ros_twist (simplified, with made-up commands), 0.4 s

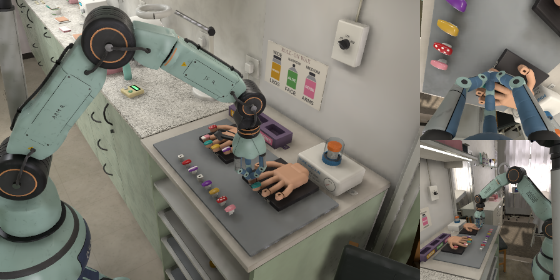R 535 31 957, 9 3 -100, 92 37 9, 0, tips 0 -6 147, 6 3 146, -6 4 146. Base. Camera 287 -707 1619, 15 80 -58, 98 -18 -1

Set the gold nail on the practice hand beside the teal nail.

twist: {linear: {x: -0.174, y: -0.018, z: 0.022}, angular: {x: 0.14, y: -0.34, z: 0.00}}
gripper: {position: 0.026}
thumb: {thumb_x: 0.000, thumb_y: -0.058, thumb_z: 0.014}
index: {index_x: 0.052, index_y: 0.031, index_z: 0.019}
middle: {middle_x: -0.052, middle_y: 0.032, middle_z: 0.020}
cmd_vel: {linear: {x: 0.000, y: 0.000}, angular: {z: 0.000}}
